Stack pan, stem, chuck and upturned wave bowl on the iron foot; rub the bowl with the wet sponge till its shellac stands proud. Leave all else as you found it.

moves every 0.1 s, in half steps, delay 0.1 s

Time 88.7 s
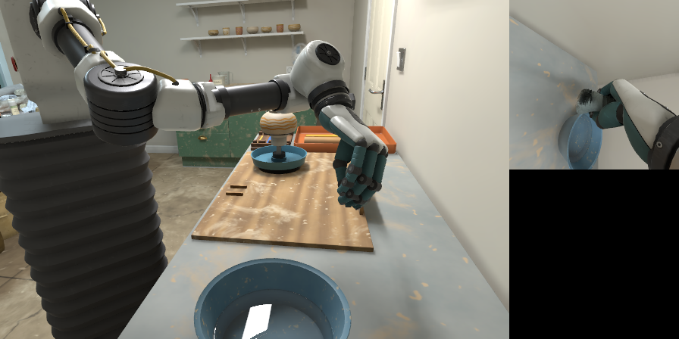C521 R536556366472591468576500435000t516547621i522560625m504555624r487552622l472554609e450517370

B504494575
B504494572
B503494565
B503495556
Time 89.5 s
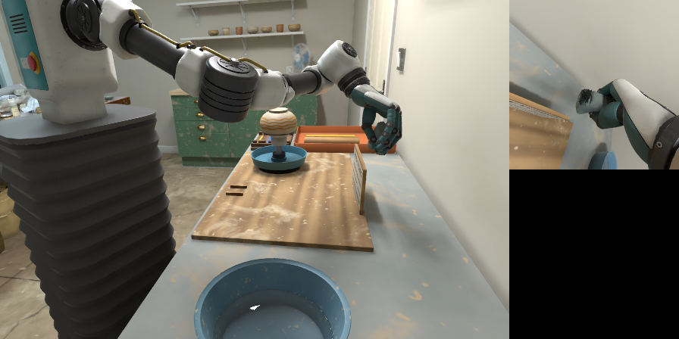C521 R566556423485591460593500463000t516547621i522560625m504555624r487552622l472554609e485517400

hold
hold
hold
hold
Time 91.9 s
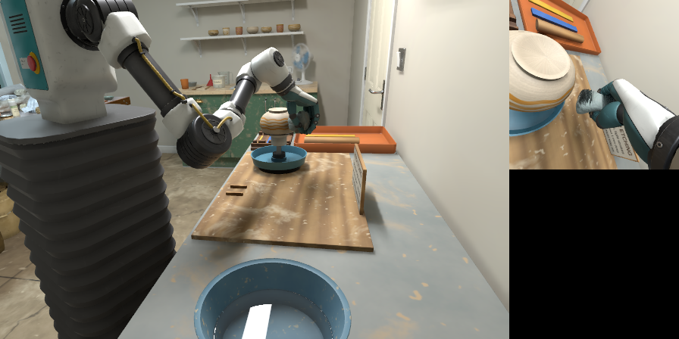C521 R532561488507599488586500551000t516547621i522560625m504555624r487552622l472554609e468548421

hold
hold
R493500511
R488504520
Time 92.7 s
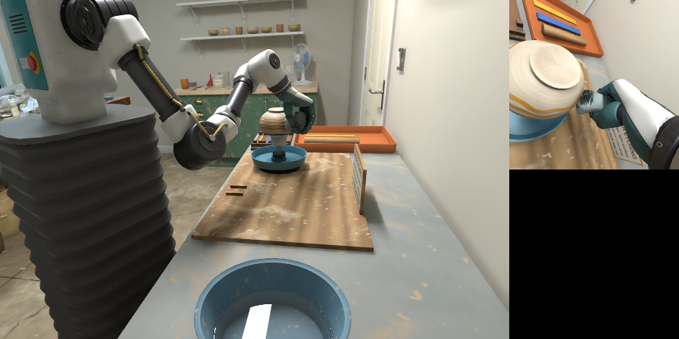C521 R530562493507599488586500551000t515547621i522560625m504555624r487552622l472554609e464552429

hold
hold
hold
R484472500491512492500
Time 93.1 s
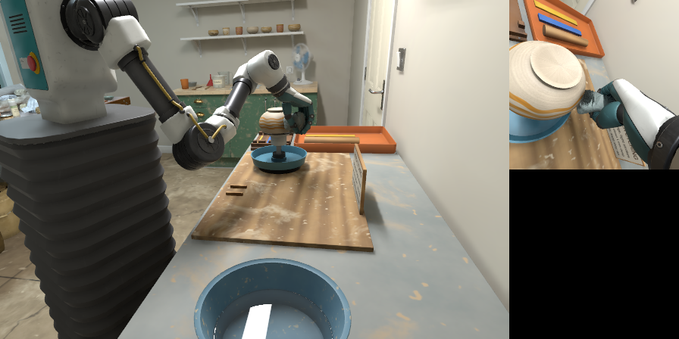C521 R529562494507599488586500551000t515547621i522560625m504555624r487552622l472554609e463553432

R469450500480522486500
R443456504480528488500
R434476506486526493500
R478484508490506495500
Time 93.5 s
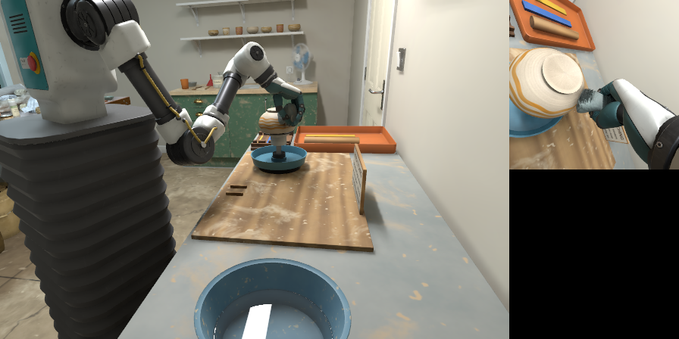C521 R522555494511596476593498537000t515547621i522560625m504555624r487552622l472554609e454558448

R533484514492482497500
R563492528494466500500
R555502537498464501500
R508500509503492500500
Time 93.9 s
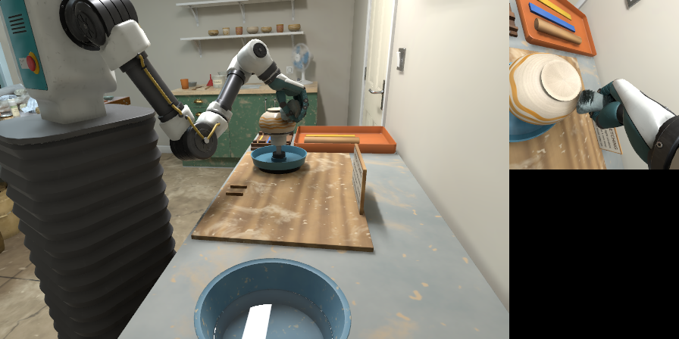C521 R529554498516595474587499549000t515547621i522560625m504555624r487552622l472554609e456556453

R461498473504524502500
R430502465506536500500
R435506477506530500500
R485506489505508503500
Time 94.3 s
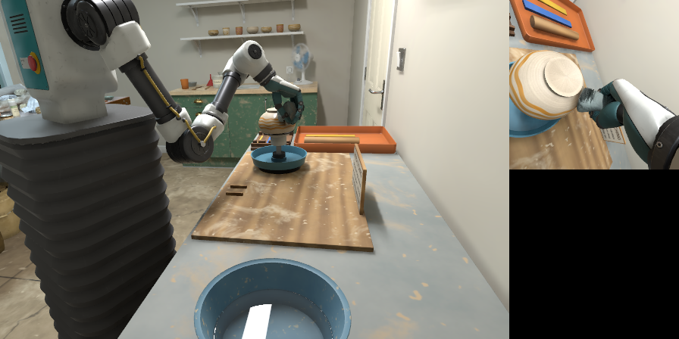C521 R521555494512596475593498538000t515547621i522560625m504555624r487552622l472554609e453558452

R542504503503484503500
R570502527501466502500
R561500543500462500500
R507492518497490497500
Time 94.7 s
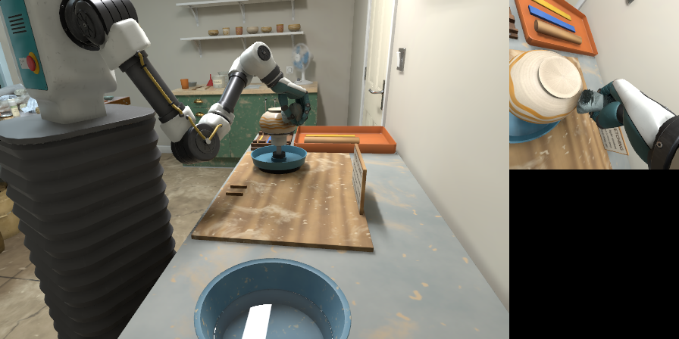C521 R530556497514597479587499549000t515547621i522560625m504555624r487551622l472554609e459556446

R453484482493524495500
R424484476493536495500
R427490486495530497500
R480492498496508498500
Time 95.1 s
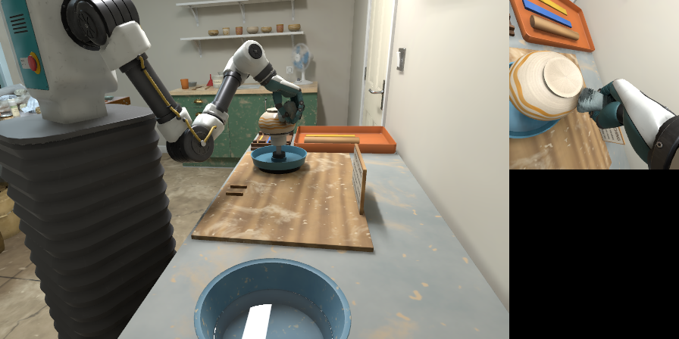C521 R520554494513595473593498536000t515547621i522560625m504555624r487551622l472554609e450559455

R536494508497484500500
R563500525501466502500
R556508534503464503500
R510508502507492502500
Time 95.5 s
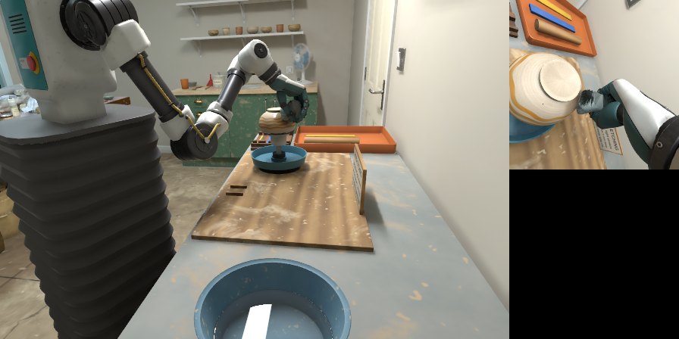C521 R530555499516596475585499552000t515547621i522559625m504555624r487551622l472554609e459555451

R463506463511524504500
R430516455514536507500
R432528466515530505500
R487542482518506506500
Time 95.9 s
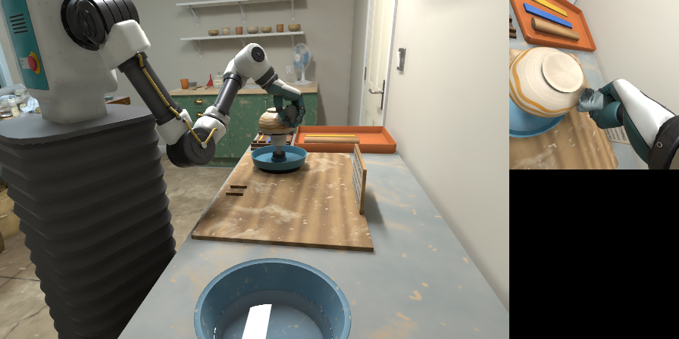C521 R521558492509598481593498537000t515547621i522560625m504555624r487551622l472554609e455558445

R554546499521482509500
R583548529519466513500
R571548549519464513500
R511534522516492507500
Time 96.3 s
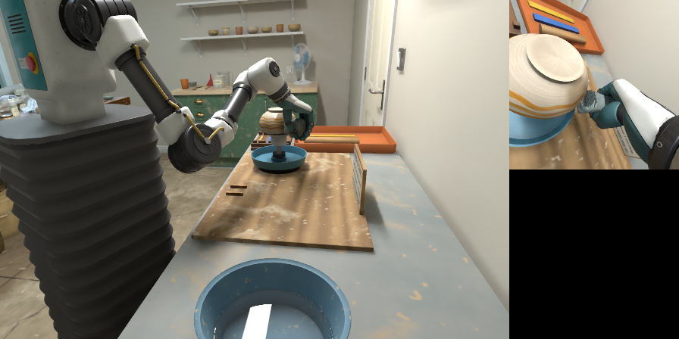C521 R531568495503600495587499549000t515547621i522559625m504555624r487551622l472554609e462553427

R451522476514524504500
R415512468510536502500
R418506481507530502500
R480504501503506500500
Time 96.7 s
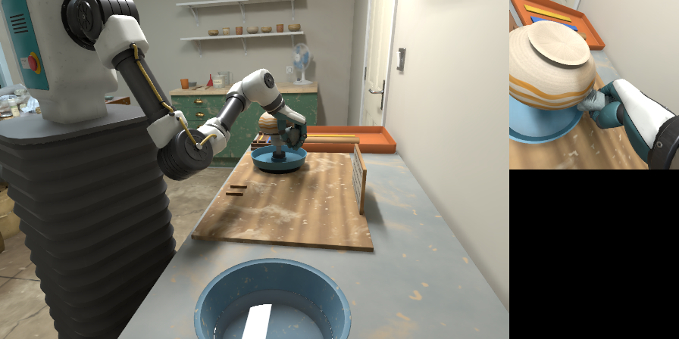C521 R519574492500600505594498535000t515547621i522559625m504555624r487551622l472554609e453556420

R549504514500482500500
R582500538500464500500
R571496549500464500500
R513494515500492500500
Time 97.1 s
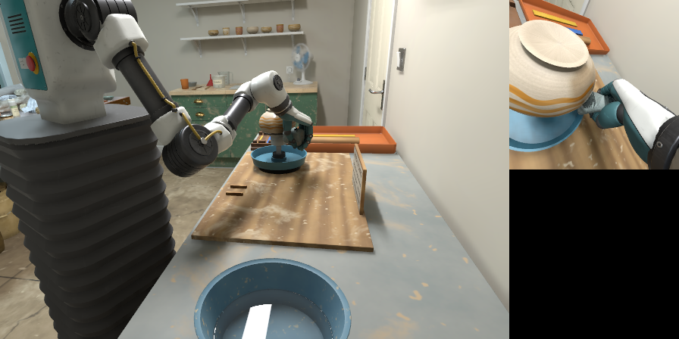C521 R530575496499600506587498549000t515547621i522559625m504555624r487551622l472554609e461552419

R453492469499524498500
R417486458496536495500
R418478472493530495500
R482478492492506497500
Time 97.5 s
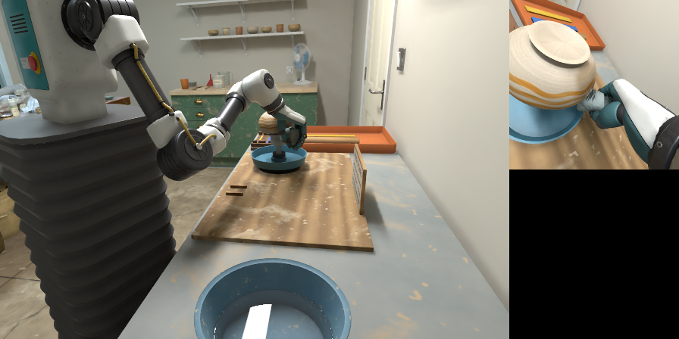C521 R520572491501600503594498535000t515547621i522559625m504555624r487551622l472554609e453556421

R552480508489484496500
R587478534488466495500
R574470550488464495500
R514460517486492493500
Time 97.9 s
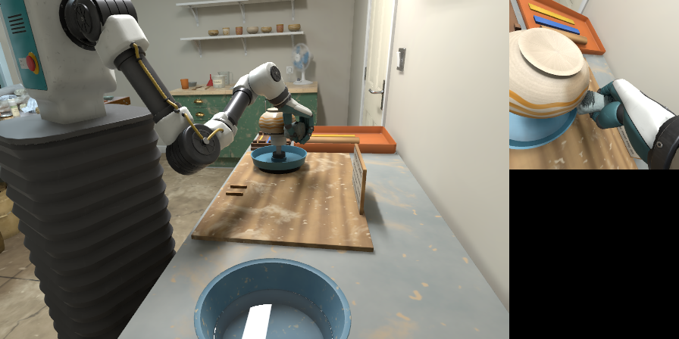C521 R531569495504600497587498550000t515547621i522559625m504555624r487551622l472554609e462553424

R448456470485524492500
R413458464485536492500
R412462480486532493500
R439478497492520497500
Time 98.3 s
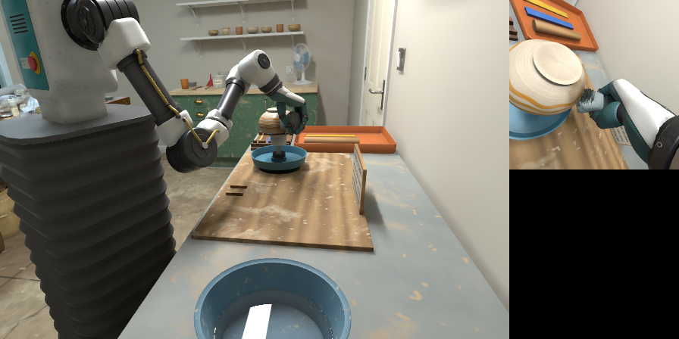C521 R523561491508599486593498538000t515547621i522559625m504555624r487551622l472554609e458556434

R471492503
R491500502
R497500500
hold
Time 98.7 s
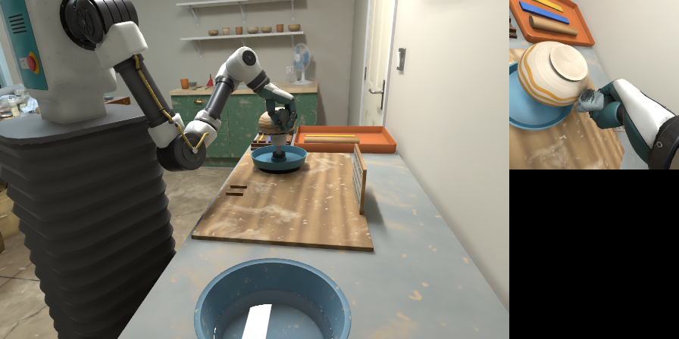C521 R517559491508598483595498532000t515547621i522559625m504555624r487551622l472554609e450560443

hold
hold
hold
hold
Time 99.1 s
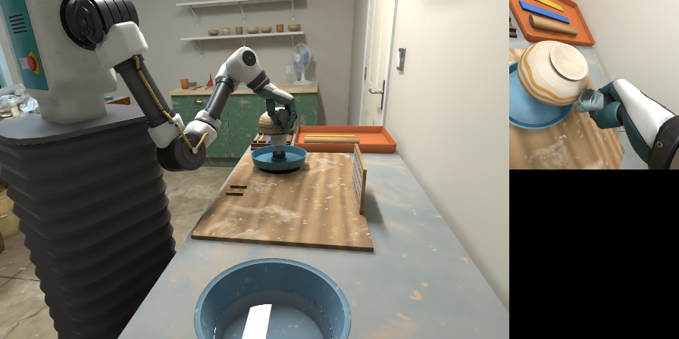C521 R517559491508598483595498532000t515547621i522559625m504555624r487551622l472554609e450560444

hold
R530484511493488498500
R562472523488476495500
R570474542486464493500
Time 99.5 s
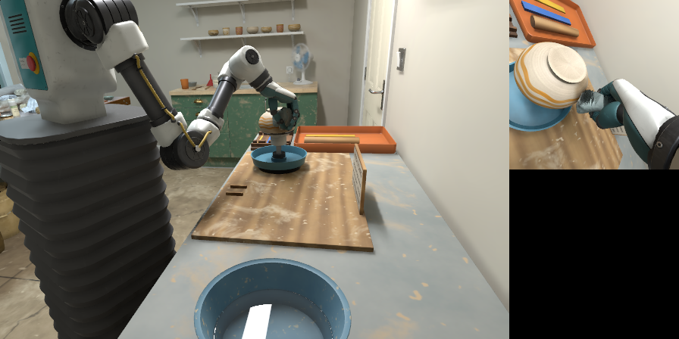C521 R521557492510598480593499538000t515547621i522559625m504555624r487551622l472554609e452559444

R554484551489464493500
R504486520493492495500
R457484481496524495500
R428490472497536497500
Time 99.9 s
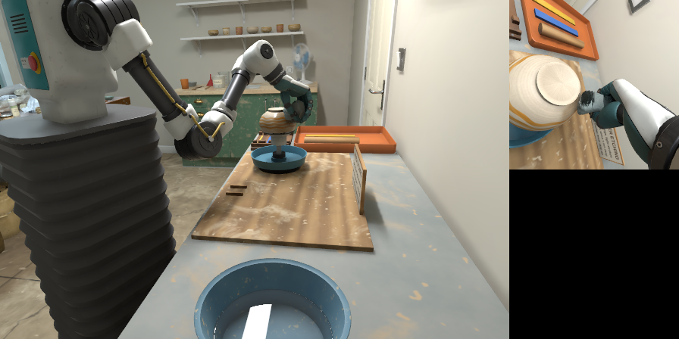C521 R527554497515595474589499546000t515547621i522559625m504555624r487551622l472554609e456557452

R432496482499530498500
R481500493500508500500
R537502503501484502500
R568506521504466505500
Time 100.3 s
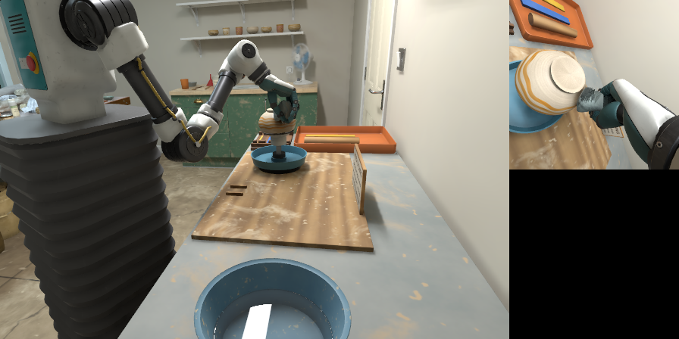C521 R521554495513595473593498538000t515547621i522559625m504555624r487551622l472554609e450559455

R561510532507464505500
R511506504507492502500
R458500470506524500500
R425496467502536499500
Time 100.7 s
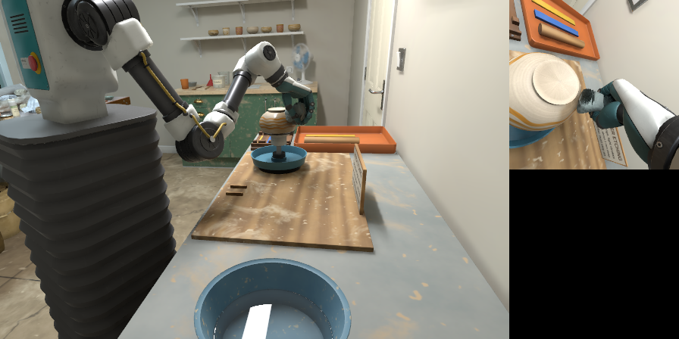C521 R528556495513597478589499546000t515547621i522559625m504555624r487551622l472554609e458556446

R428496483499530498500
R480492501496508498500
R537488516493484498500
R564488535493466498500
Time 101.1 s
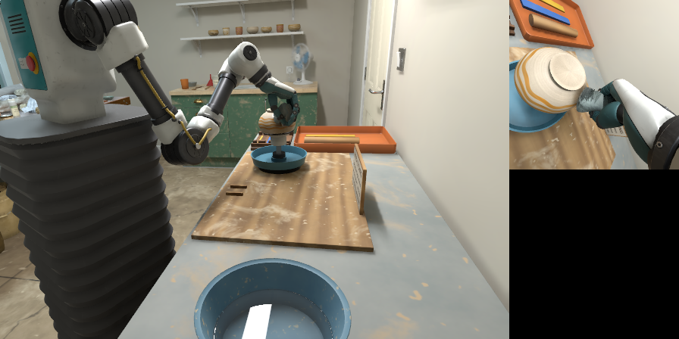C521 R523555494513596475592498540000t515547621i522559625m504555624r487551622l472554609e454558450

R553494544495462497500
R506492513497492497500
R459490477499526498500
R431496469502536499500
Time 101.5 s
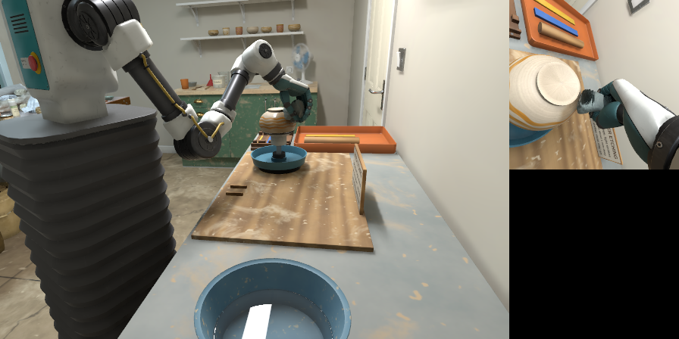C521 R527554497515595473589499546000t515547621i522559625m504555624r487551622l472554609e456557453

R434504478503530500500
R487508488505506503500
R546512498510480505500
R579522519512462508500
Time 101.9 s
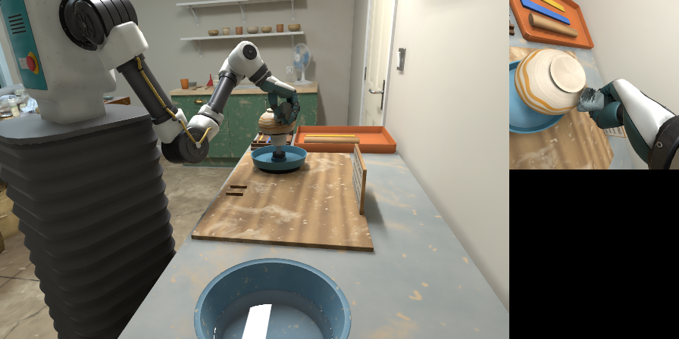C521 R522555494512596476592498538000t515547621i522559625m504555624r487551622l472554609e451559453

R573532533516460510500
R518538500519490510500
R459542459522522510500
R418544457521538509500
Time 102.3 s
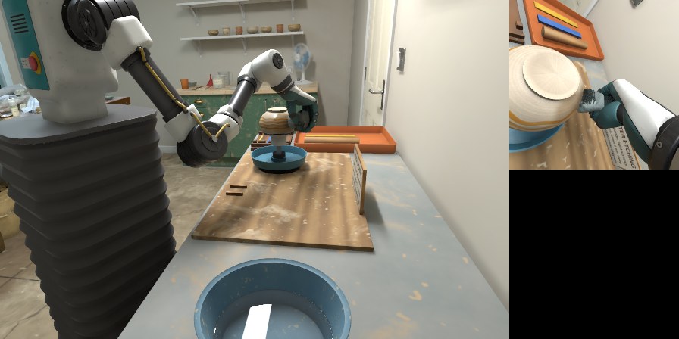C521 R532563495508599488586499551000t515547621i522559625m504555624r487551622l472554609e464553435

R414542476519534507500
R479536503515504508500
R552528524511474507500
R584518546508458506500
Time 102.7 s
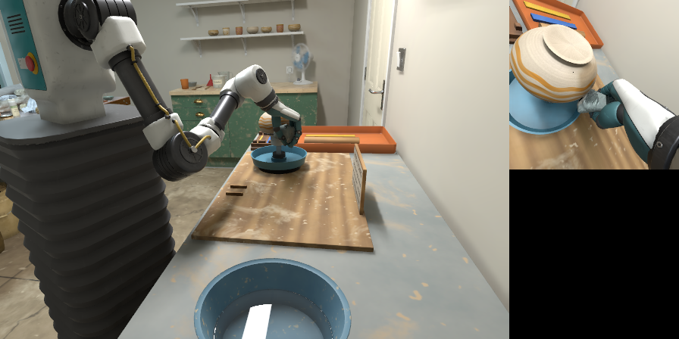C521 R522571492501600501592499540000t515547621i522559625m504555624r487551622l472554609e455556422

R571512558507458505500
R514504520504490502500
R458498473502524499500
R418494457500542497500
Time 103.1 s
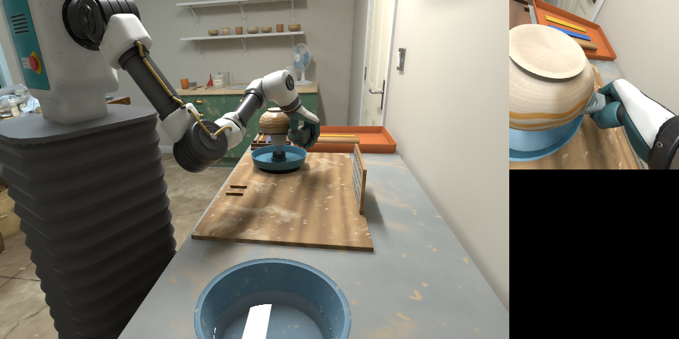C521 R529575496497600504586500551000t515547621i522559625m504555624r487551622l472554609e463551419

R416492472502538499500
R480494496500508500500
R554496517497472500500
R586490542493454498500
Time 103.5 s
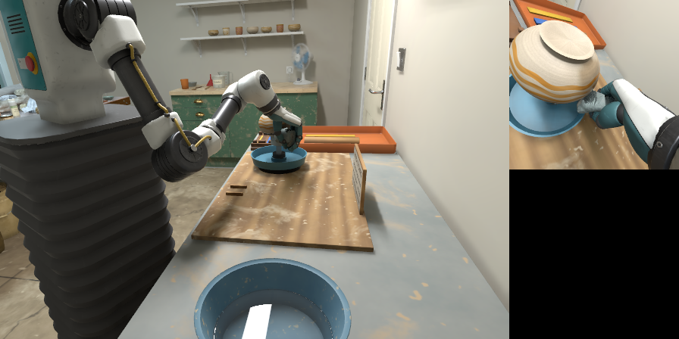C521 R522574493499600505591499541000t515547621i522559625m504555624r487551622l472554609e456555418

R572482554493456498500
R516478515493488495500
R459478461491524492500
R416472445488542492500
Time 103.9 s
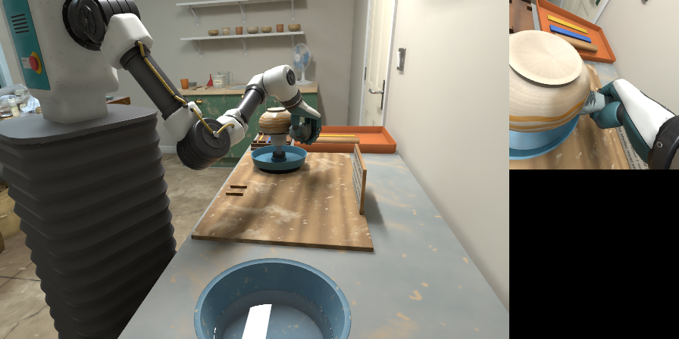C521 R531571495501600498584500554000t515547621i522559625m504555624r487551622l472554609e464550422

R412464465488540492500
R478460495486510493500
R554458523486474493500
R582462546486458493500
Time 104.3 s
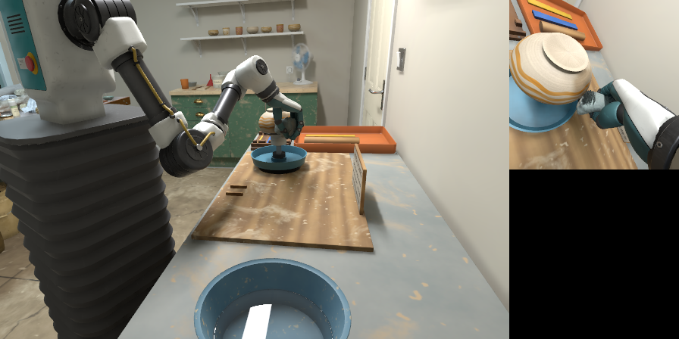C521 R523564491505599491590499544000t515547621i522559625m504555624r487551622l472554609e457556427

R564470559486460493500
R532480549492472494500
R508488528497486497500
R497494508
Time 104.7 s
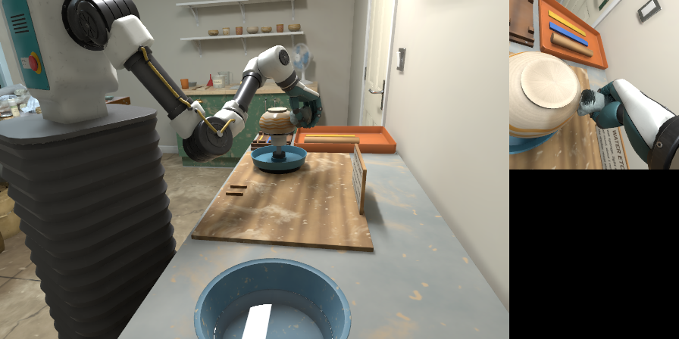C521 R536560501512598485576500565000t515547621i522559625m504555624r487551622l472554609e467552439

R496496501502498499500
R497498500
hold
hold
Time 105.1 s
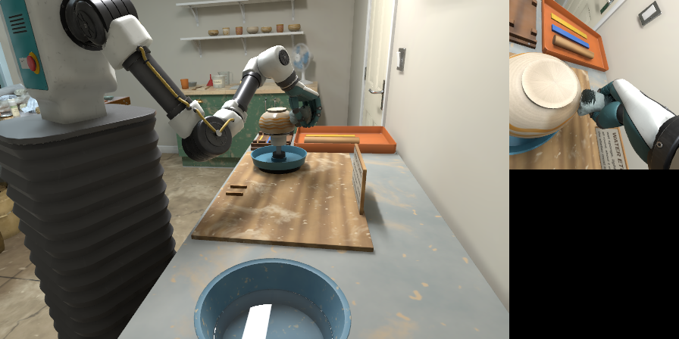C521 R536559501513598486575500566000t515547621i522559625m504555624r487551622l472554609e467551440

hold
hold
hold
R457484471495532494500
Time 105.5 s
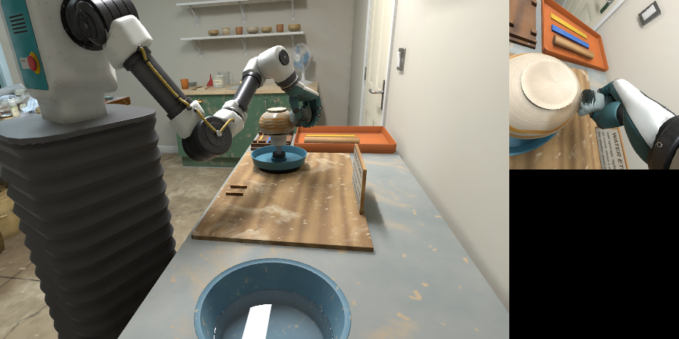C521 R536559502513598486575500566000t515547621i522559625m504555624r487551622l472554609e467551440

R418472447489560491500
R402474460489558491500
R419484488490538495500
R477486507490508498500
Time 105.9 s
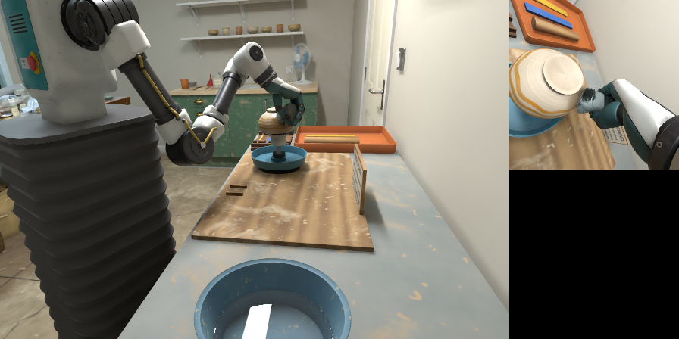C521 R521555494512597477593498538000t515547621i522559625m504555624r487551622l472554609e454558448

R537486516490482498500
R566494531493464498500
R557500538498460501500
R512500511501486502500
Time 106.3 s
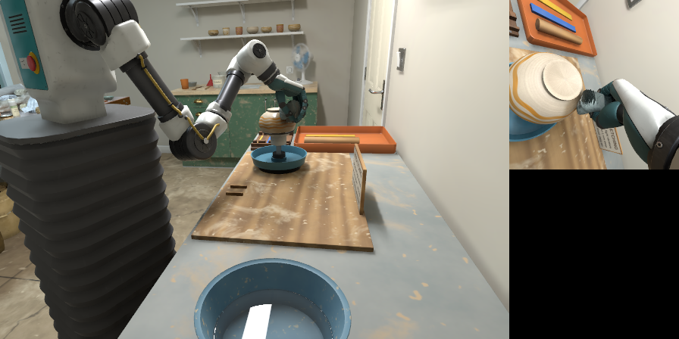C521 R528554498517595474586499551000t515547621i522559625m504555624r487551622l472554609e456557453

R464496473504522502500
R431502462506538500500
R430506473506534500500
R485506492505506503500
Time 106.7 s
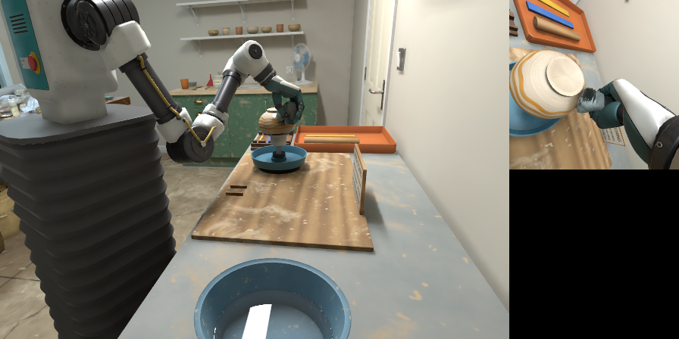C521 R521555494512596475592498539000t515547621i522559625m504555624r487551622l472554609e454558451

R548504507503476503500
R576502530500458503500
R560500546498458501500
R508490519497488497500
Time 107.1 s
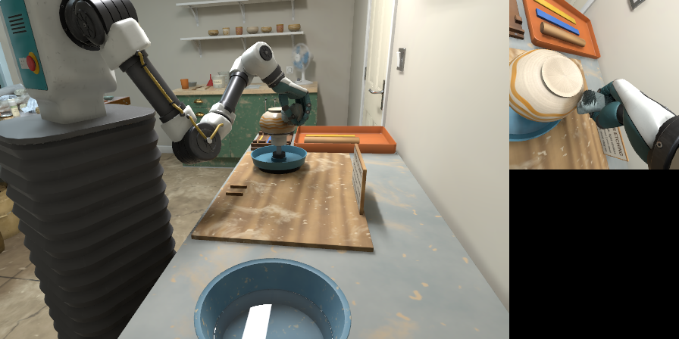C521 R530556497514597479584500555000t515547621i522559625m504555624r487551622l472554609e460556445

R456484480496524495500
R426486472493542495500
R426490484493540495500
R479492500496508498500
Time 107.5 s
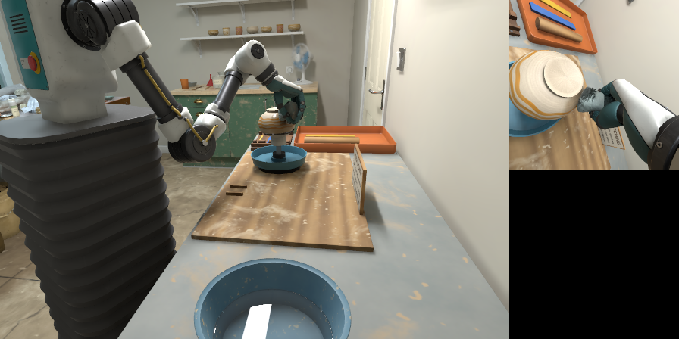C521 R522554495513596473591499541000t515547621i522559625m504555624r487551622l472554609e455557451

R540494513497472500500
R570500530500454503500
R557508538503458503500
R512508505507490505500
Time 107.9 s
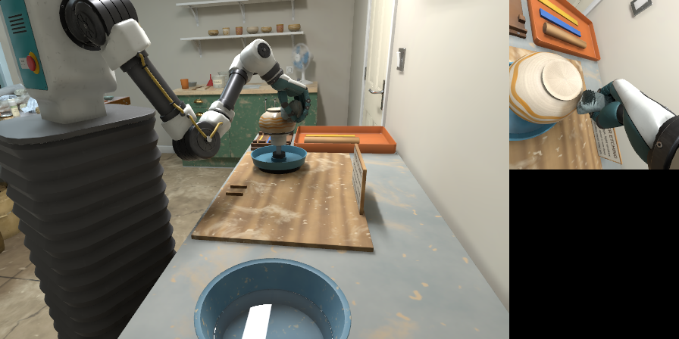C521 R530554499517595475582500557000t515547621i522559625m504555624r487551622l472554609e459556450

R466508463510524505500
R431516451514542507500
R428528459516540507500
R484536482518510508500
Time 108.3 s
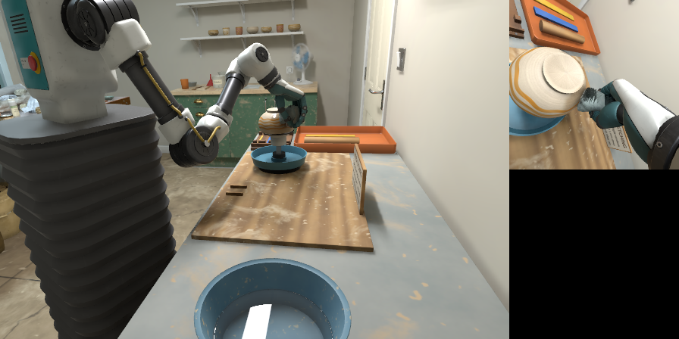C521 R521559492508598482591500541000t515547621i522559625m504555624r487551622l472554609e455558441

R548542501516476510500
R579544530516458513500
R575546560517454514500
R528538539516478510500
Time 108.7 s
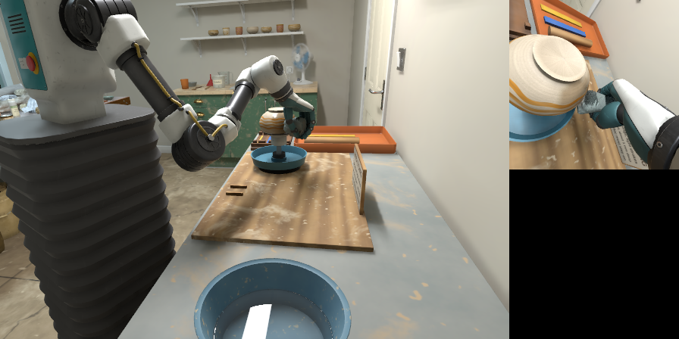C521 R533569497501600495579502561000t515547621i522559625m504555624r487551622l472554609e467550427

R470526484514516507500
R425516456511538504500
R406508464507544502500
R455506491504520502500
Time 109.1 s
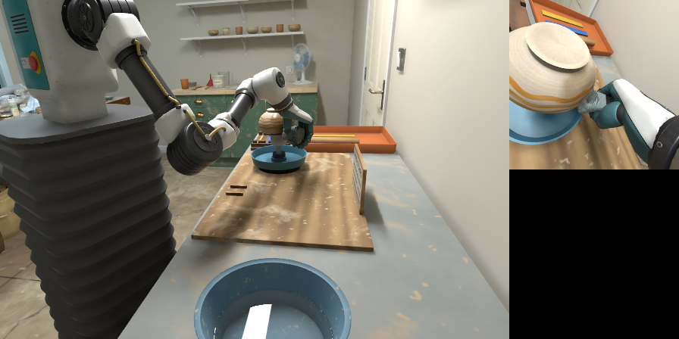C521 R525573493498600503587500549000t515547621i522559625m504555624r487551622l472554609e463550418

R533504517501482502500
R579500543498456501500
R577496563500452500500
R530494532500478500500
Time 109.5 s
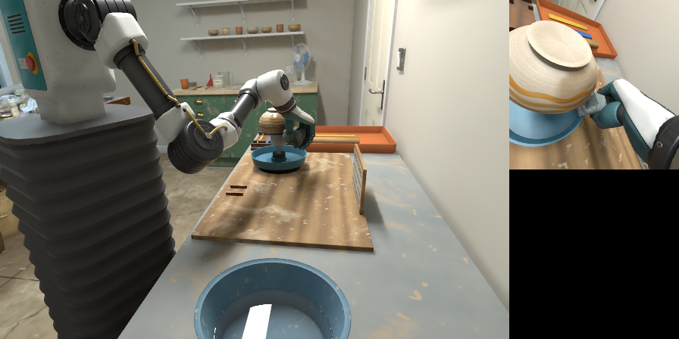C521 R531574498496600503580501560000t515547621i522559625m504555624r487551622l472554609e465550419

R474492475499516498500
R430488446496540495500
R408482455495544494500
R459480483493520495500
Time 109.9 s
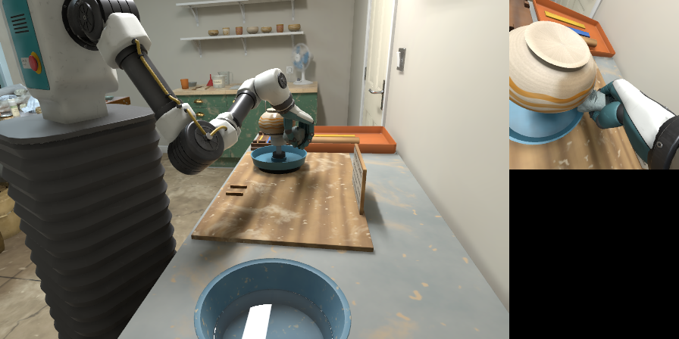C521 R523573493498600502588501547000t515547621i522559625m504555624r487551622l472554609e460552417

R538480510490482495500
R583476542488458495500
R582472564489452493500
R531464536488478492500
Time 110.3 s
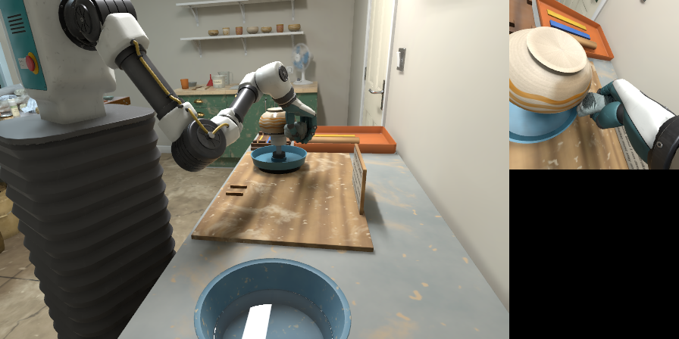C521 R533569497502600496579501562000t515547621i522559625m504555624r487551622l472554609e466550422

R472456477488516489500
R427456449488538489500
R410460459487542490500
R429474482489532493500
